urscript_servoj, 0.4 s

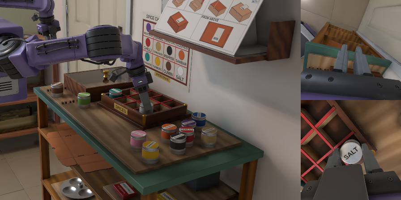R joints 122 58 50 112 -74 -82 105, 526 -296 926, 27 -15 -95, -47 -88 0, 49. L joints 155 74 28 113 -56 -95 -26, 479 395 1004, 19 7 -98, 98 8 20, 18. Torso joints 729. Base. Camera -349 -1414 1466, 59 73 -35, 79 -61 5
servoj([2.1282, 1.0048, 0.8656, 1.9540, -1.2940, -1.4225, 1.8246]) # right
rq_move(122) # right
servoj([2.7115, 1.2854, 0.4923, 1.9665, -0.9797, -1.6512, -0.4461]) # left
rq_move(206) # left
set_torso([0.729])
set_base([0.000, 0.000, 0.0000])

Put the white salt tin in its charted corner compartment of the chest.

servoj([2.1188, 1.0021, 0.8604, 1.9517, -1.3082, -1.4072, 1.8235]) # right
rq_move(148) # right
servoj([2.7103, 1.2840, 0.4926, 1.9658, -0.9792, -1.6502, -0.4464]) # left
set_base([0.000, 0.000, 0.0005])
